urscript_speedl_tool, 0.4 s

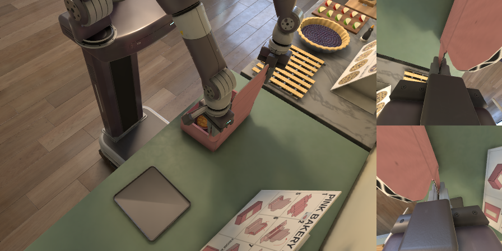R 127 706 497, 9 99 10, 64 1 -77, 7. L 320 706 728, -8 99 -11, -87 -1 50, 7. Base. Camera 876, 6 81 58, 100 -7 0

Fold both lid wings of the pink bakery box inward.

speedl(in_tool([0.018, -0.062, 0.002, -0.23, 0.00, 1.58]), a=5) # right
rq_move(238) # right
speedl(in_tool([0.019, 0.063, 0.001, 0.23, 0.00, -1.60]), a=5) # left
rq_move(236) # left
set_base([0.000, 0.000, 0.000])
